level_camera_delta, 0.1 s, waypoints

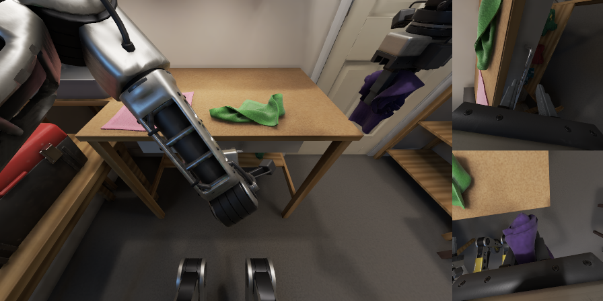R 352 173 326, 1 100 0, 100 -1 9, 23. L -2 342 273, -6 58 82, 10 82 -57, 35. Base. Head 0 47. Camera 423, 0 73 68, 100 0 0

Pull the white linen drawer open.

R499500501500500500497 L500540550518511506500 B500500500
